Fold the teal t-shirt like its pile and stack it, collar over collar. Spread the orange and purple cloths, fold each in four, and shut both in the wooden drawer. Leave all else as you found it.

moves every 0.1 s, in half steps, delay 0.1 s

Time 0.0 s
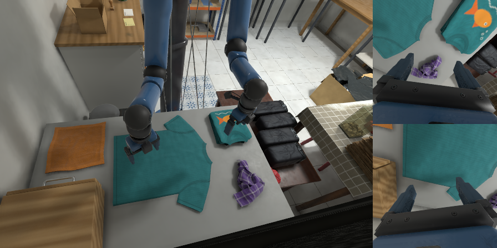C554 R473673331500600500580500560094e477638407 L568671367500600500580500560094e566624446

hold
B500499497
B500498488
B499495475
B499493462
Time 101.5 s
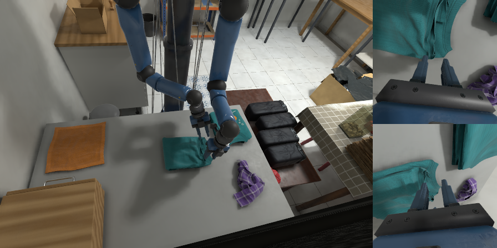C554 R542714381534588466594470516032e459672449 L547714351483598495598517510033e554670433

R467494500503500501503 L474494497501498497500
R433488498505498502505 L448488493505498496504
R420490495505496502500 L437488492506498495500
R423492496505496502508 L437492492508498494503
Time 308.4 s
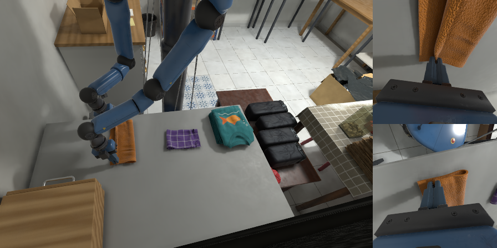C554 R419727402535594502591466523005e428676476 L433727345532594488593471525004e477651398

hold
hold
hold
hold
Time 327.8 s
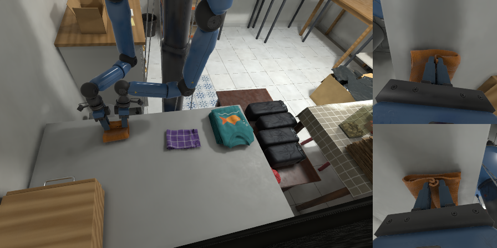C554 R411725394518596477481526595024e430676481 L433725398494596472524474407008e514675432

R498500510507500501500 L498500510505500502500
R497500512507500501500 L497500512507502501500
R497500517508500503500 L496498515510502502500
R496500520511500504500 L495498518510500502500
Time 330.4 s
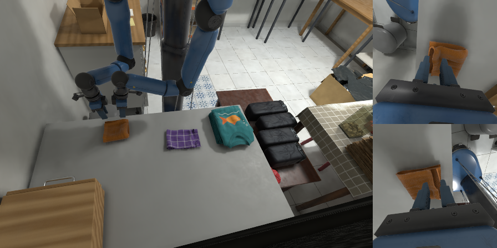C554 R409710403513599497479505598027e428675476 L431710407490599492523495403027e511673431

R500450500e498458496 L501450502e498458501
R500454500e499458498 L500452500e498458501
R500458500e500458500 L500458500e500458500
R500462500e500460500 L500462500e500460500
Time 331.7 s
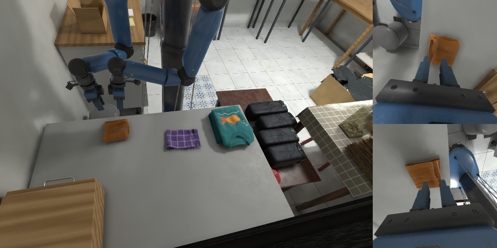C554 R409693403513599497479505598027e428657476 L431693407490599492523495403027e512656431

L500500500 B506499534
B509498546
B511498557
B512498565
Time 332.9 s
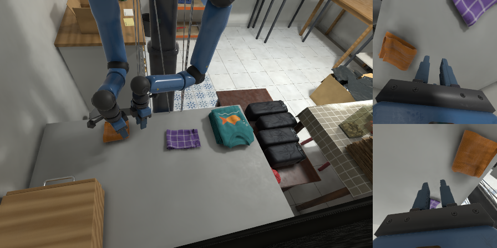C554 R445693364512599504437505578027e428657438 L463693378494599488565495424027e524656436

hold
hold
hold
hold
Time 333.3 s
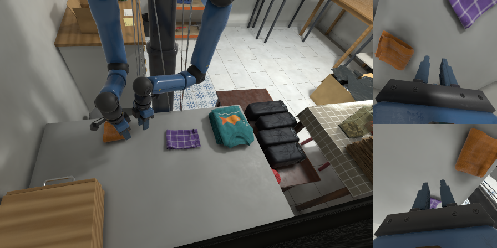C554 R447693363513599504436505576027e429657437 L464693377495599488566495425027e524656436

hold
R466500485494506501500 L527498496497504504500
R435500473487512500500 L556496496493508508500
R427500470484514499500 L566496496491510509500
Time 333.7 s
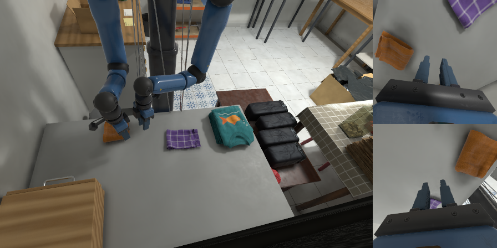C554 R444693362512599502437507577027e429657437 L466693377494599487565495425027e526656437

R428502469482514500500 L566496496493510508500
R428504469483514501500 L564496495493510508500
R429504467485514500500 L564498495493508508500
R434504467485514500500 L564498495493508508500
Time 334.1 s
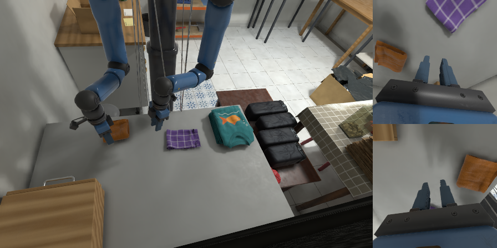C554 R428693355513598488446517582027e429657438 L481692376486597482560494420027e536657447

R436504468483514501500 L565498492491510509500
R442506470483514501500 L564496495491510509500
R444506471482512500503 L565496496493508508500
R447506472486512498500 L564496495492508506500
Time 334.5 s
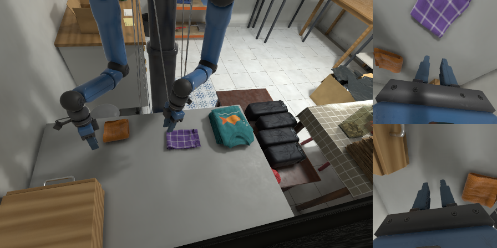C554 R414695348511596475455527585027e429657437 L495691375477595478554493416027e541656458

R447506472488510497500 L563498493492510506500
R451510470489510494500 L563498493493510508500
R453510469489510494500 L565498494493508508500
R453512471489510494500 L565496494493508508500
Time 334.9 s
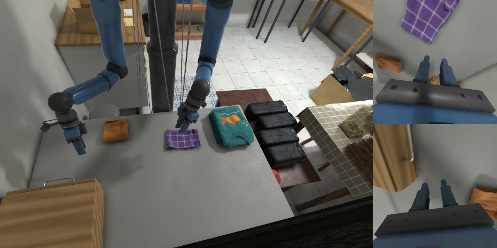C554 R402696341512593465463537585030e427657434 L509691373470592474549492413027e539655465

R456512472487510495500 L564496495493510508500
R458514471488508497500 L564496495492510506500
R458516471489508496500 L564498495492508506500
R460516472489510494500 L564498495493508508500
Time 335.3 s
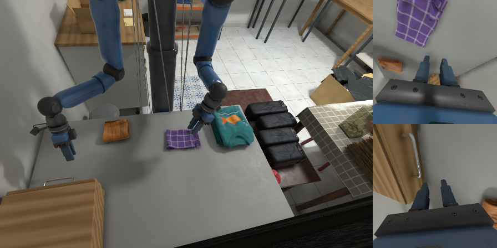C554 R392699335513589456470546584030e425657429 L524690372462588471543489410027e533655466

R465518472489510494500 L563496493493510508500
R468518473489510494500 L565496494493510508500
R473518475489510496500 L560498496493508508500
R483510483493506499500 L536498496
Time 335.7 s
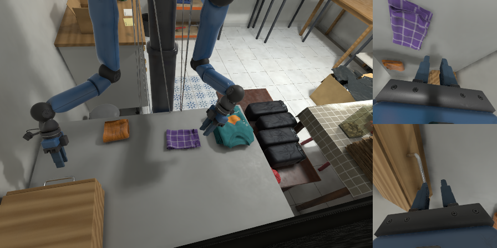C554 R384704328514584447479555581030e421656425 L538689371454583469537486408027e530656459

L513500499500502500500
R499500503
hold
hold
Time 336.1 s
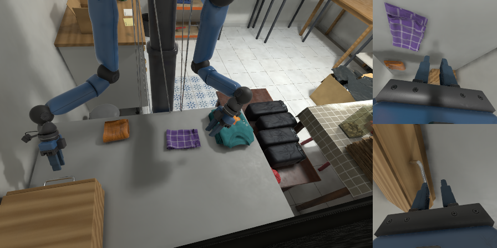C554 R382705326513582444481557580030e420656425 L543689370452582469535485408027e531657456

hold
L497500499
hold
hold
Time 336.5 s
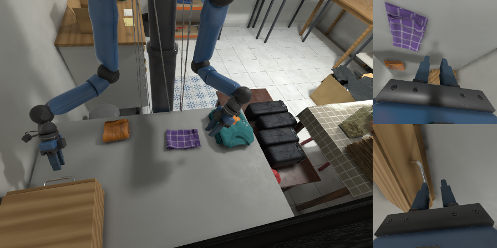C554 R382705326513582444481557580030e420656425 L542689370452582469535485408027e531657456

hold
R505496482499500498500
R511494466
R511496462500502500500
R509498467
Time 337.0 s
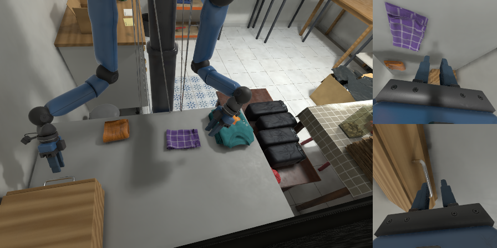C554 R383704323514582444482558580030e419655422 L542689371452582469535485408027e531656456

R509502472
R506508475499500498500
R506516480
R504524480
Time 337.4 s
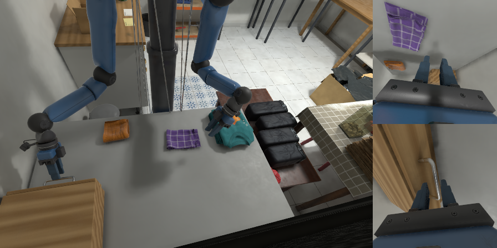C554 R385705316513582444483558580030e418654418 L542689370452582469535485408027e531656456

R503532483
R503532488
R502520495
hold
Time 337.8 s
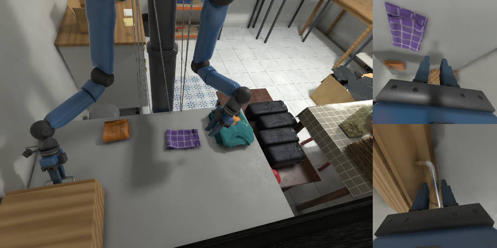C554 R386712312514582444483558580030e417654415 L542689370452582469535485408027e531656456

hold
hold
R500500500500500500496
R500500500
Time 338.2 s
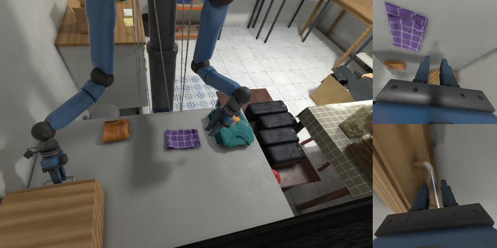C554 R386713312513582444483558580030e417653415 L542689370452582469535485408027e531656456

hold
R500498500500500500496
hold
R500500500500500500496
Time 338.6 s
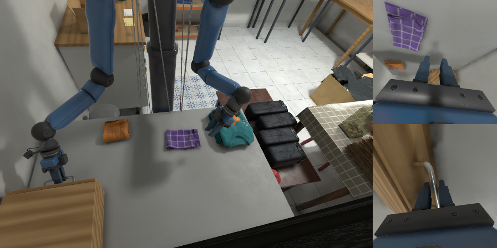C554 R386713312513582444483558580022e417653415 L542689370452582469535485408027e531656456

hold
R500500500500500500496
hold
R500498500500500500496
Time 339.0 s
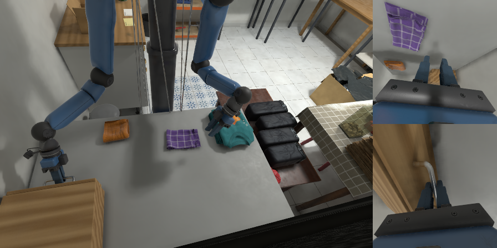C554 R386713312513582444483558580014e417653414 L542689370452582469535485408027e531656456

hold
R500498500500500500497
hold
hold
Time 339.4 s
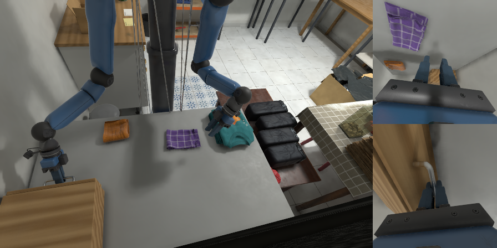C554 R386713312513582444482558580010e417653414 L542689370452582469535485408027e531657456

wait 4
R499498503
R498498505
R499498512
R497498517
R495498522 L499498503
